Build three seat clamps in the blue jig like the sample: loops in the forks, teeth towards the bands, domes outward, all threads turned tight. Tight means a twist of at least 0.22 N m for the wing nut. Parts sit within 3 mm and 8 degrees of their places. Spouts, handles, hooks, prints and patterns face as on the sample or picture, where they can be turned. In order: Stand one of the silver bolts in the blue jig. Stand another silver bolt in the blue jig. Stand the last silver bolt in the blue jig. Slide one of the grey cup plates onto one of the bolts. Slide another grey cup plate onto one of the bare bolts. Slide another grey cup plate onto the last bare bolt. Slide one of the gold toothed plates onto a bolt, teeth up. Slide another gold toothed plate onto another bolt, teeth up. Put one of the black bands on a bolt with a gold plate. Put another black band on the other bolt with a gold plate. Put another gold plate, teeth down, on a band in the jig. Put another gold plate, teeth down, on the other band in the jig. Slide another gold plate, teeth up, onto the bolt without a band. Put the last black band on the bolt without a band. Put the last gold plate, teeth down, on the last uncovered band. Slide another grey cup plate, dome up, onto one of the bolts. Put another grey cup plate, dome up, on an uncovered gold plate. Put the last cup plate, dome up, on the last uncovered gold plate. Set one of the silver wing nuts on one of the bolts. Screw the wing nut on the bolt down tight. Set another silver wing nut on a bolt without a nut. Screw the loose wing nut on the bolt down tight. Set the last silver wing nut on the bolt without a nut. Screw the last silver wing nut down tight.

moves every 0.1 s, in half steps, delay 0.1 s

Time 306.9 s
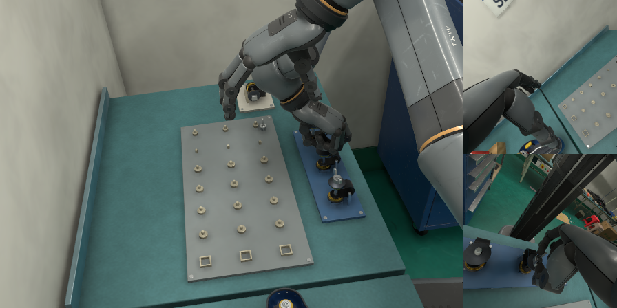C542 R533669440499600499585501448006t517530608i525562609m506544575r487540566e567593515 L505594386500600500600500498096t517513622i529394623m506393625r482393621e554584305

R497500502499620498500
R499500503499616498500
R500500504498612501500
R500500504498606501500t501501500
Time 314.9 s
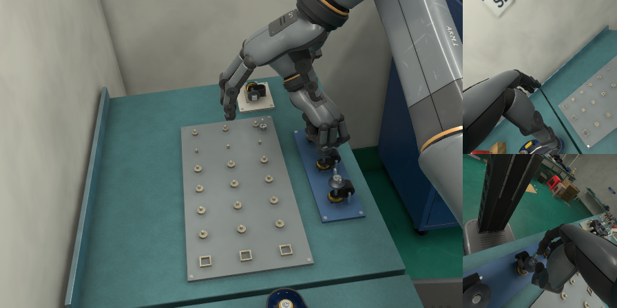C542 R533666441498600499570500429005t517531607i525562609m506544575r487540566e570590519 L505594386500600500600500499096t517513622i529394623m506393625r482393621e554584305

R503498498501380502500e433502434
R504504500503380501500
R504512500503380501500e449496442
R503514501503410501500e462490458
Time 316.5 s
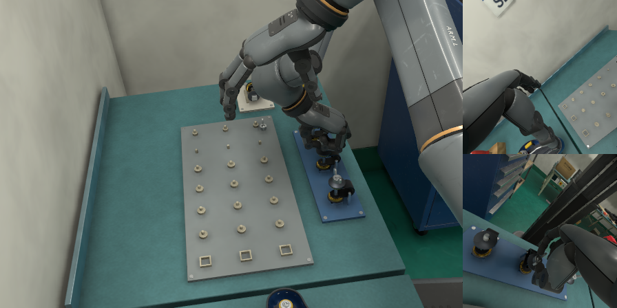C542 R533670440499600499598501482006t517531607i525562609m506544575r487540566e560593508 L505594386500600500600500498096t517513622i529394623m506393625r482393621e554584305

R497500499499544498500
R498500501498544501500e523492526
R500500500498546501500
R498500501500546500500t503500500
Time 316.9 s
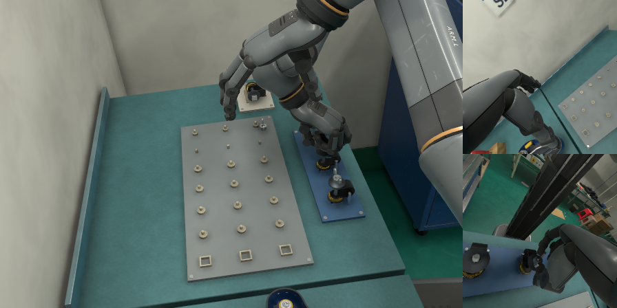C542 R533670440499600499589501455006t515530608i525563609m506544575r487540566e563592512 L505594386500600500600500498096t517513622i529394623m506393625r482393621e554584305

R500502500499542498500t504500500
R499500498499534498500i500499500
R499500498500522500500t505500500
R499500498500516500500
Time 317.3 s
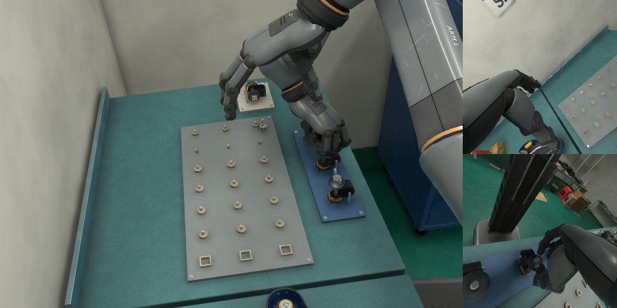C542 R533670441499600499571500429006t515530608i525562609m506544575r487540566e569591517 L506594386500600500600500498096t517513622i529394623m506393625r482393621e555584305

R498502501500516500500t506501500
R500502500498516501500t506501500
R499500498498516501500t507501500
hold
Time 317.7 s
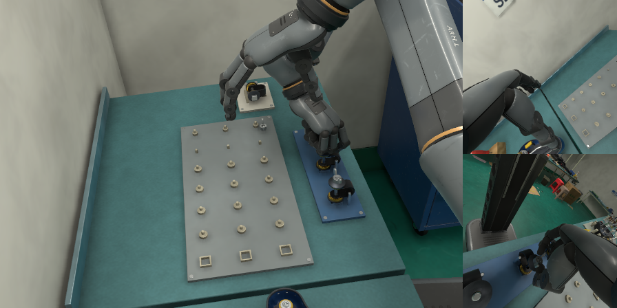C542 R533670441499600499563500422007t516530608i525562609m506544575r487540566e571591519 L506594386500600500600500499096t517513622i529394623m506393625r482393621e555584305

Rt507502500
R500502500500502500500
R499500498500500500500
hold
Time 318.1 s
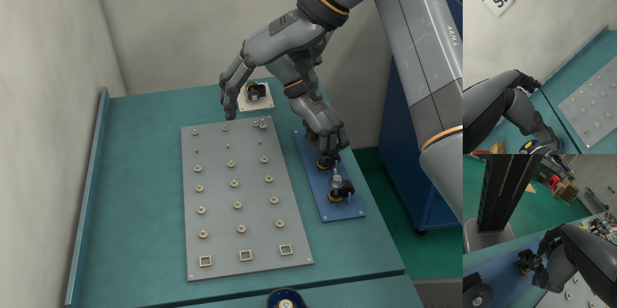C542 R533670441499600499561500421007t516530608i525562609m506544575r487540566e572591519 L505594386500600500600500499096t517513622i529394623m506393625r482393621e555584305

hold
Rt507503499
Ri500500499
Rt507502499
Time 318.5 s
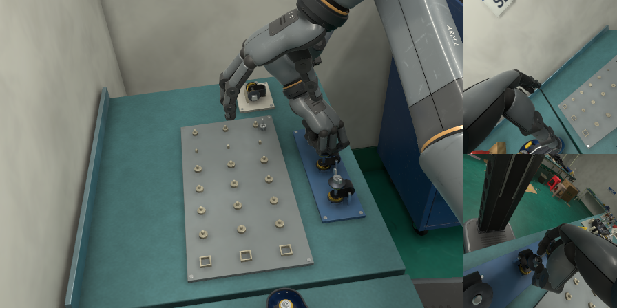C542 R533670441499600499562500421006t517530608i525562609m506544575r487540566e571591519 L505594386500600500600500499096t517513622i529394623m506393625r482393621e555584305

R501500497500486500500t507497500i501505499
R501500497500462500500t507496500i501506499
R502500499500448500500t506495500
R502498499501446502500t502496499i500503500
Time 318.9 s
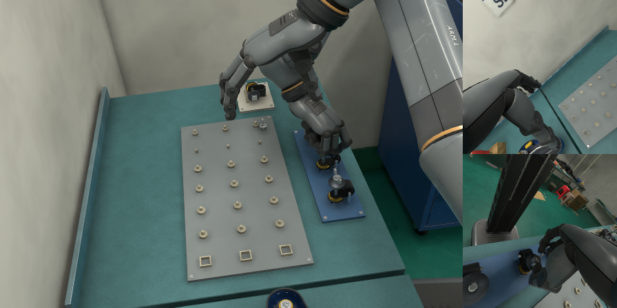C542 R533670440499600498579500438013t523526608i526568608m506544575r487540566e567592515 L505594386500600500600500499096t517513622i529394623m506393625r482393621e555584305

R499484498501460502500t499498500i500500501
R495466496500482500500t495500500i500499501
R480460494500506500500t495501501
R459472491500526500500t496501500i500499500
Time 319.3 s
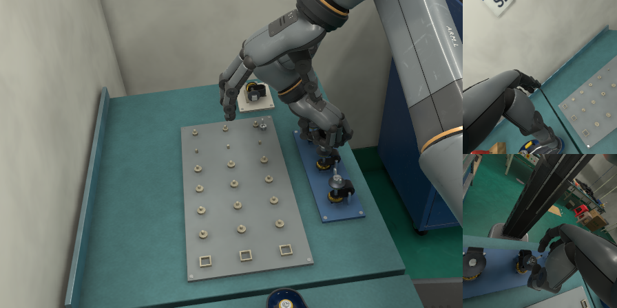C542 R532665439499600498588500453014t520525607i526568609m506544575r487540566e564592513 L505594386500600500600500499096t517513622i529394623m506393625r482393621e555584305

R453488504500542500500
R462504526499552498500t499500500e523488526
R474512542499556498500
R479512546500556500500
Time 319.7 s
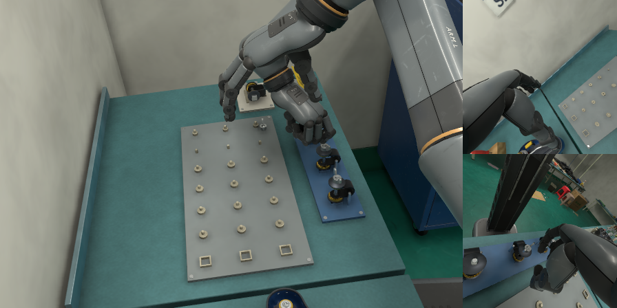C542 R523663442499600499569500428013t518526608i526567609m506544575r487540566e565590515 L505594385500600500600500499096t517513622i529394623m506393625r482393621e555584305

R482510542500556500500
R481510538500556500500
R482510535500556500500
R480510536500556500500
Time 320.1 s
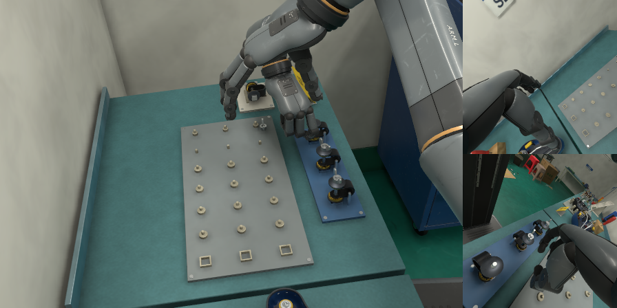C542 R518666452499600499528499404013t517526608i526567609m506544575r487540566e576587523 L505594386500600500600500498096t517513622i529394623m506393625r482393621e555584305

R483510537500554500500
R485510536498554501500e533478522
R484508534498556501500
R482508532500556500500
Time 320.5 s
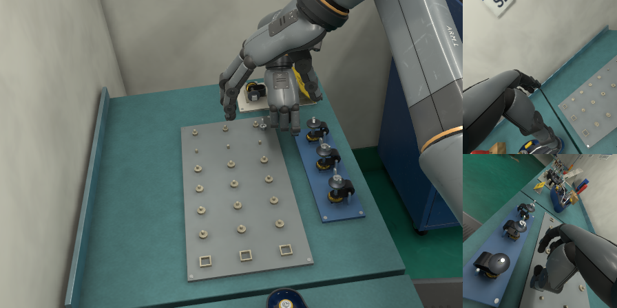C542 R514668460499600498487498401013t517526608i526567609m506544575r487540566e583582528 L505594386500600500600500499096t517513622i529394623m506393625r482393621e554584305

R482510532500554500500
R484512534500556500500
R483510537500556500500
R482508535499556498500
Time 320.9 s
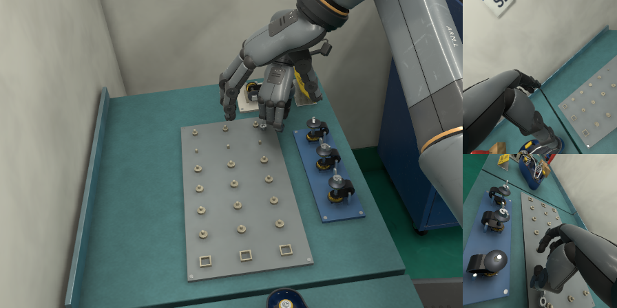C542 R510670467499600499448498414013t517526608i526567609m506544575r487540566e589580531 L505594386500600500600500499096t517513622i529394623m506393625r482393621e554584305

R482510535499556498500
R480510536500556500500
R481512538500556500500
R479512542500556500500
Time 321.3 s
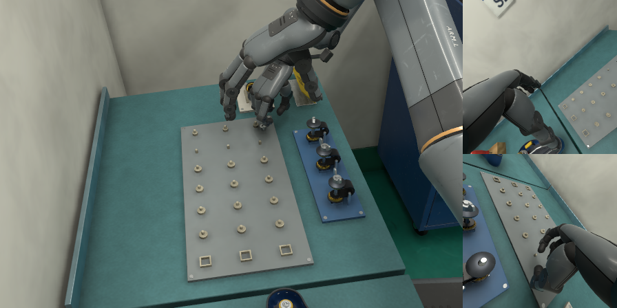C542 R506672475499600498419499442013t517526608i526567609m506544575r487540566e595584531 L505594386500600500600500499096t517513622i529394623m506393625r482393621e554584305

R477512545501556502500
R474514549501556502500
R474514549500552500500
R477512545502542499500
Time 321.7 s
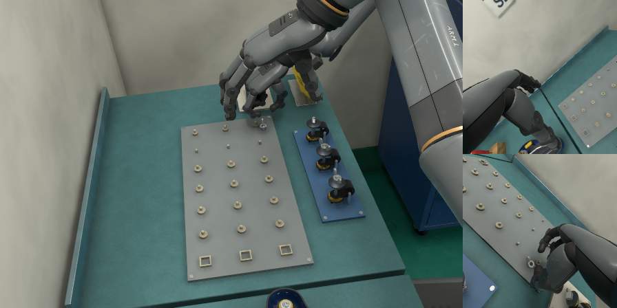C542 R501675485499600498402498478013t517526608i526567609m506544575r487540566e602595529 L506594386500600500600500499096t517513622i529394623m506393625r482393621e554584305

R484508531502528499500
R492506514
hold
hold
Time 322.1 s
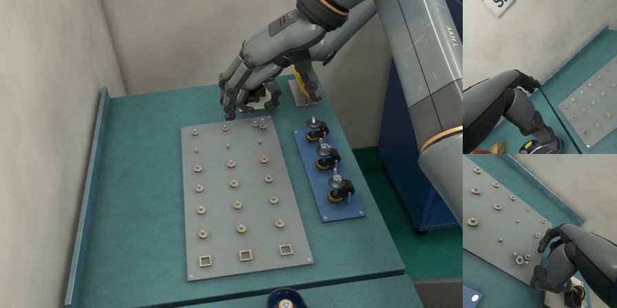C542 R499676489499600498400499490013t517526608i526567609m506544575r487540566e602599527 L505594386500600500600500499096t517513622i529394623m506393625r482393621e554584305

R502498499
hold
R501502497
R503510486
R506520475501500502500
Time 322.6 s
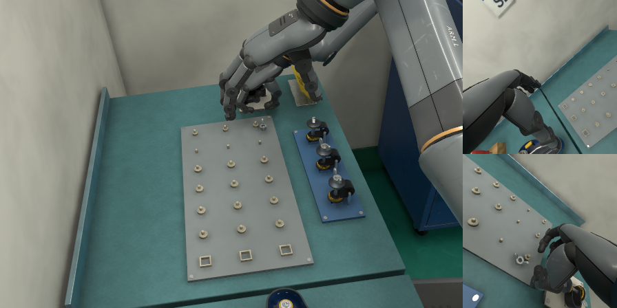C542 R499677488499600499400499490013t517526608i526567609m506544575r487540566e603600527 L505594386500600500600500499096t517513622i529394623m506393625r482393621e554584305

R510528470501502502500
R509532473501502502500
R505532485
R501526494
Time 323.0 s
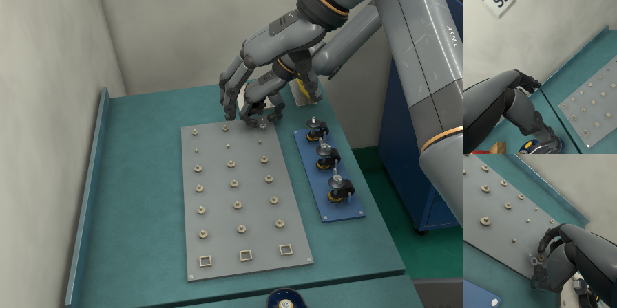C542 R501683483498600499400498491013t517526608i526567609m506544575r487540566e604607523 L506594386500600500600500499096t517513622i529394623m506393625r482393621e554584305

R500514500
hold
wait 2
Rt500505500i500495500
hold
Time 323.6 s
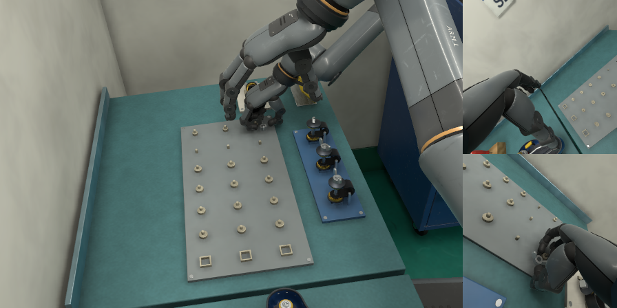C542 R501685483498600499400498491013t517526608i526567609m506544575r487540566e604608522 L505594386500600500600500499096t517513622i529394623m506393625r482393621e554584305

Ri500495500
Ri500495500
Rt500501500i500495500
Rt500501500i500495500
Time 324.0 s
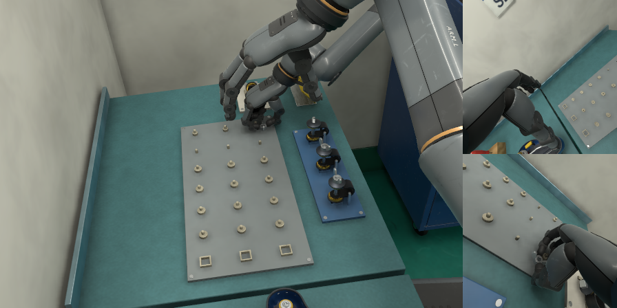C542 R501685483498600499400498491005t518531608i525560609m506544575r487540566e604608522 L505594386500600500600500499096t517513622i529394623m506393625r482393621e554584305

Rt500498500i500499500
Rt500501499i500498499m500500499r500500499
Rt501503498i500498498m500500497r500500497
hold
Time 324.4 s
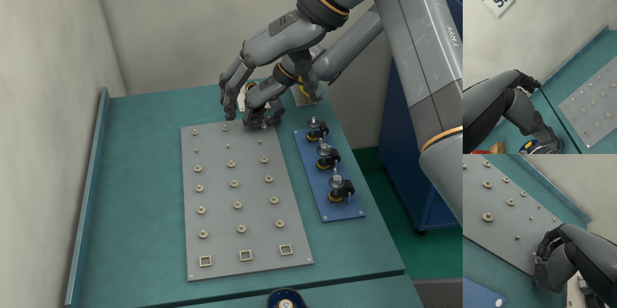C542 R501685483498600499400498491004t517530608i525558609m506544574r487540566e604608522 L505594386500600500600500499096t517513622i529394623m506393625r482393621e554584305

Rt500504499i499496499m500500497r500500497
Rm500500497r500500497
Rm500500497r500500497
Ri500496498m500500497r500500497
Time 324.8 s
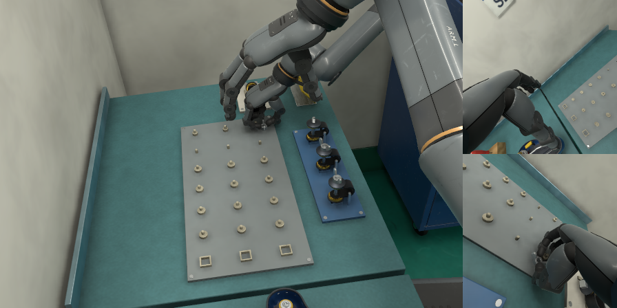C542 R501685483498600499400498491003t517531607i525557609m506544571r487540562e604608522 L505594386500600500600500499096t517513622i529394623m506393625r482393621e554584305

Rm500500497
R500490500
R500474500500498500500m500500497r500501499
R507462493500486500500
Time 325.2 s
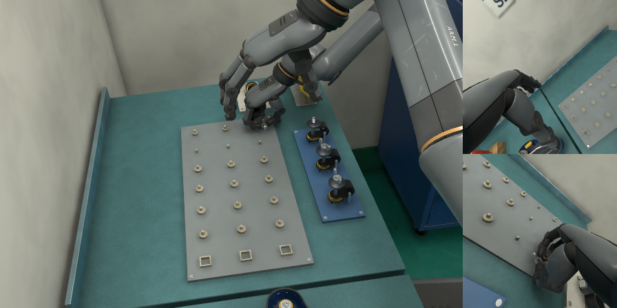C542 R501684483498600499400498491003t517531608i525557609m506544567r487540559e604607523 L505594386500600500600500499096t517513622i529394623m506393625r482393621e554584305

R519458486500466500500
R527464479500452500500
R529472475500446500500
R527478476502444499500
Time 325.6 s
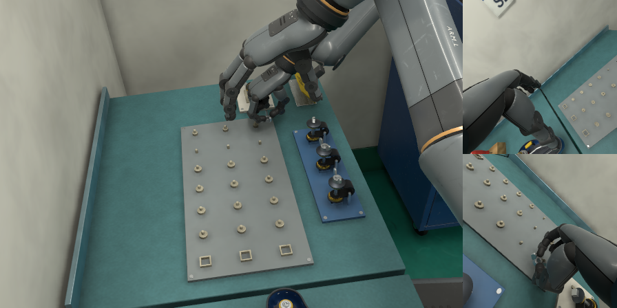C542 R505676479498600499406498465003t517531608i525557609m506544565r487541559e601593530 L506594386500600500600500499096t517513622i529394623m506393625r482393621e554584305

R526480477502444499500
R527482479500444500500
R525482480500446500500
R526482481500446500500
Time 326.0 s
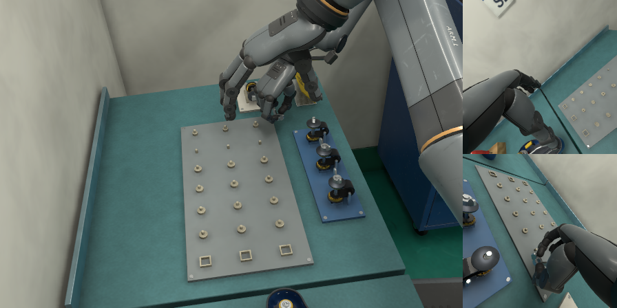C542 R511672474498600500428498431003t517531608i525557609m506544565r487541559e594577532 L505594386500600500600500499096t517513622i529394623m506393625r482393621e554584305

R527480479500444500500
R529478475499444498500
R530478472501444497500
R530476472500448500500
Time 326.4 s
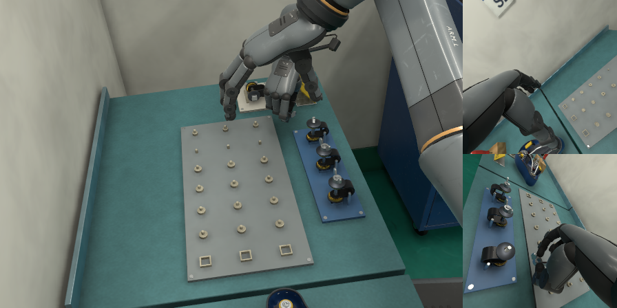C542 R517668470497600500460499408003t517531608i525557609m506544565r487541559e589572532 L505594386500600500600500499096t517513622i529394623m506393625r482393621e554584305

R530478472500456500500e489492497
R523484481499472498500
R511492491499488498500
hold
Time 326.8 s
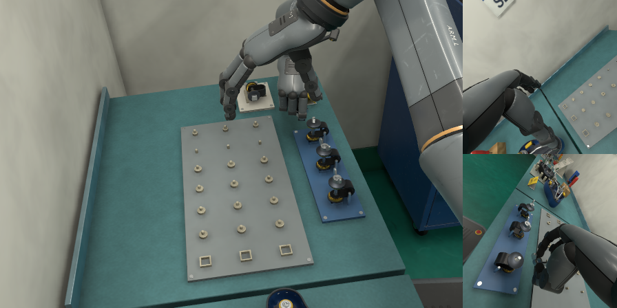C542 R522664465497600499486499401003t517531608i525557609m506544565r487541559e588571532 L505594386500600500600500499096t517513622i529394623m506393625r482393621e555584305

hold
R501500502
R517502501
R533502503
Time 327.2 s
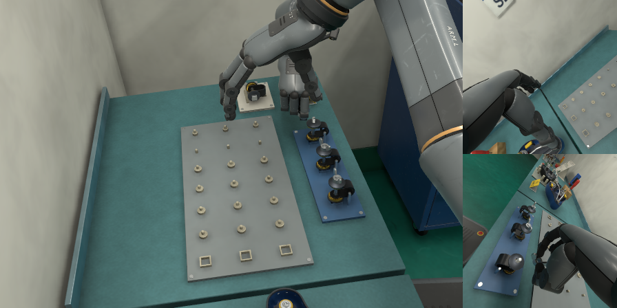C542 R522664465498600499487499401003t517531608i525557609m506544565r487541559e588571532 L505594386500600500600500499096t517513622i529394623m506393625r482393621e555584305

R541506505501500497500
R536508505
R520510502
hold
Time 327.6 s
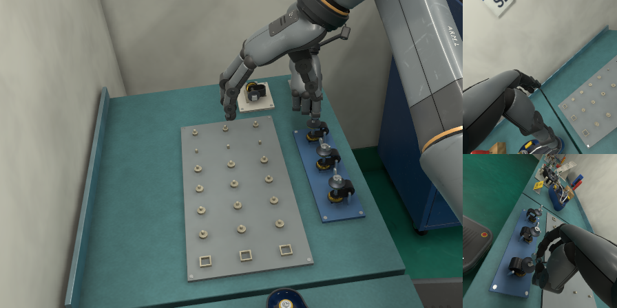C542 R530665466499600499486499401003t517531608i525557609m506544565r487541559e592568533 L506594386500600500600500499096t517513622i529394623m506393625r482393621e555584305

R498506497
R496506498
R499504498
R500504500
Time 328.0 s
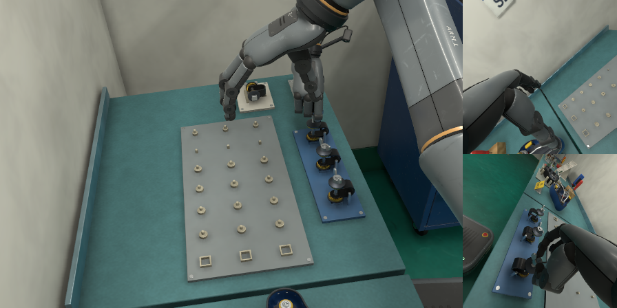C542 R530667466499600499486499401003t517531608i525557609m506544565r487541559e591569533 L505594386500600500600500499096t517513622i529394623m506393625r482393621e555584305

R500506500
R501506502
R501506502
hold
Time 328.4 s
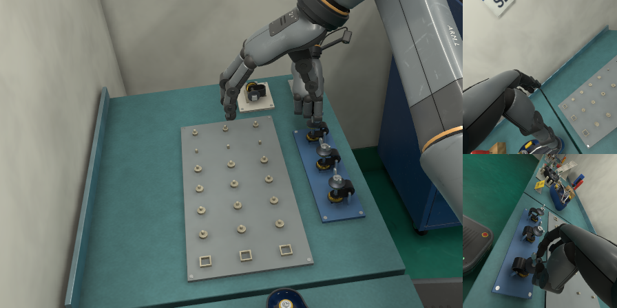C542 R530667465499600499487499401003t517531607i525557609m506544565r487541559e591570533 L506594386500600500600500499096t517513622i529394623m506393625r482393621e555584305

hold
hold
R501496502
R500488500
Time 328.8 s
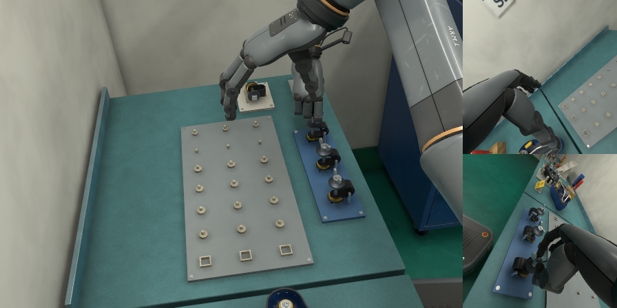C542 R530667465499600499487499401003t517530607i525557609m506544565r487541559e591570533 L506594386500600500600500499096t517513622i529394623m506393625r482393621e555584305

R500482500
R497482499
R482494504
R460510511
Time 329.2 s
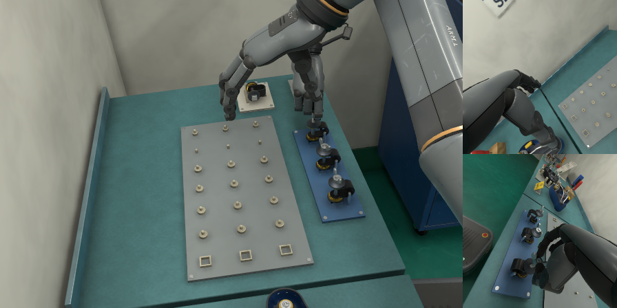C542 R529664466499600499487499401003t517530608i525557609m506544565r487541559e591568533 L506594386500600500600500499096t517513622i529394623m506393625r482393621e555584305

R435530520t502504499m500501500r500501499
R417544529
R409552531
R414552528498502501500e445554466
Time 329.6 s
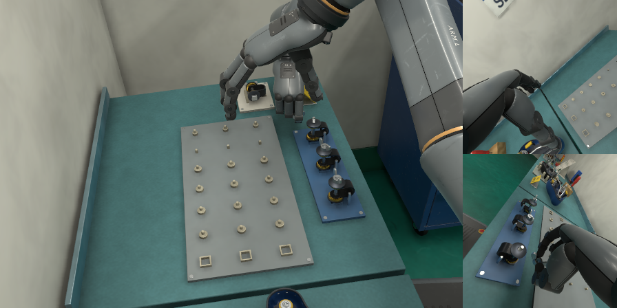C542 R515671471499600499487499401004t518531608i525557609m506545565r487542558e582580528 L505594386500600500600500499096t517513622i529394623m506393625r482393621e555584305

R437550520e457544468
R462546512
R485538507
R497526502
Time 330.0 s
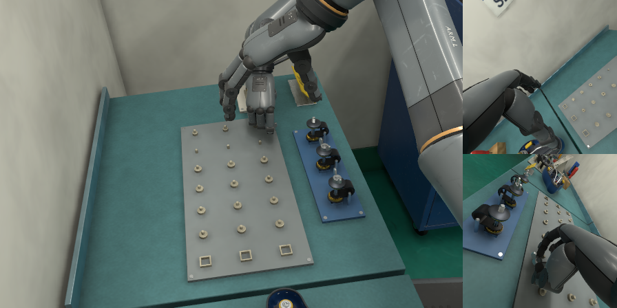C542 R503682474499600498486498401004t518531608i525557609m506545565r487542558e575588522 L505594386500600500600500499096t517513622i529394623m506393625r482393621e555584305

R501514502
hold
R500500500
hold
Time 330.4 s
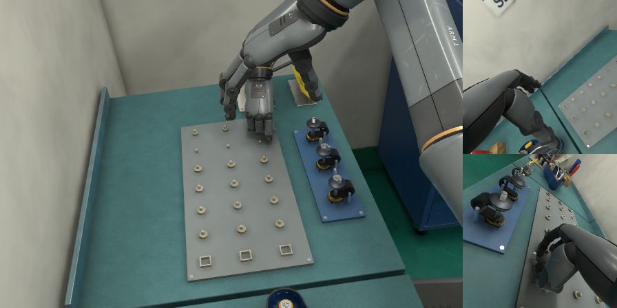C542 R502684474499600498486498401004t518531608i525557609m506545565r487542558e575590522 L505594386500600500600500499096t517513622i529394623m506393625r482393621e554584305

Rt501503499i500497498
Rt500501500i500499500
Rt500499500i500501500
Rt500498500i500502500
Rt500498500i500502500
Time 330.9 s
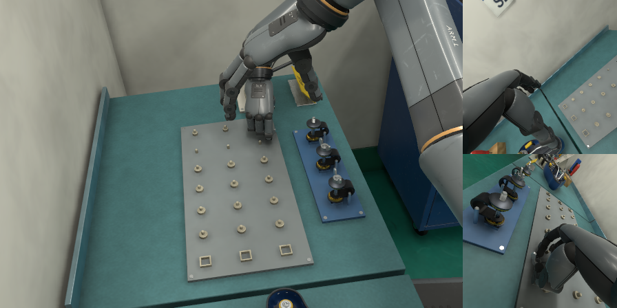C542 R502684474499600498486498401004t518530608i525558609m506545565r487542558e575590522 L505594386500600500600500499096t517513622i529394623m506393625r482393621e554584305

Rt500497500i500504500m500500501r500500501
Rt500495500i501508500m500499505r500499504
Rt500497500m500500506r500498506
Rm500500506r500498506
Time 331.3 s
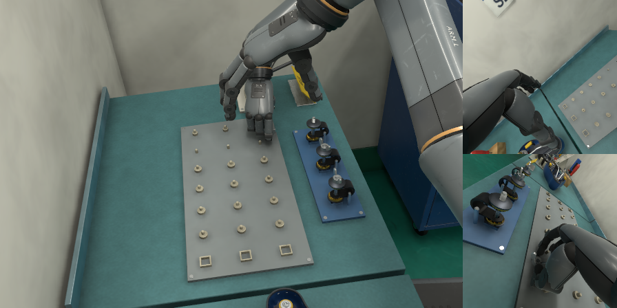C542 R502684474499600498486498401012t518526608i526564609m506544568r487541560e575589522 L505594386500600500600500499096t517513622i529394623m506393625r482393621e554584305

Rm500500505r500499504
Rr500500503
hold
Rm500500501
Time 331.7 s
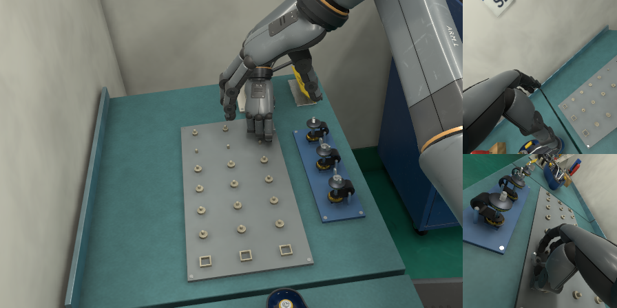C542 R502684474499600498486498401014t518525608i526567609m506544575r487540567e575589522 L505594386500600500600500499096t517513622i529394623m506393625r482393621e554584305

hold
R500498500
R500486500
R497474499500502500500
R487466501500508500500
R475466502500512500500
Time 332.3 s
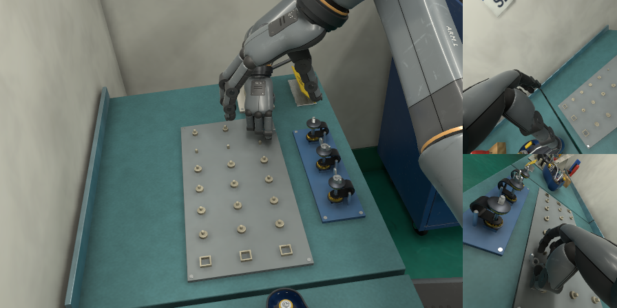C542 R502681474499600498485498401014t518525608i526567609m506544575r487540567e576587523 L505594386500600500600500499096t517513622i529394623m506393625r482393621e554584305

R469474503500514500500
R469484503500512500500
R480492503
R494498501
